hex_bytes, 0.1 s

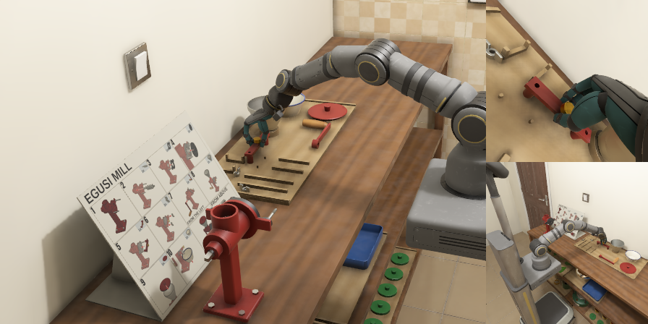R -26 865 1721, 1 100 0, -91 1 40, 16, tips 13 25 104, 19 54 105, 3 54 105. Base. Camera 909, -4 47 88, 100 8 0

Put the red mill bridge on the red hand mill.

80E7FB7CC80C80A80FFC0800800800800800800800800800800800800
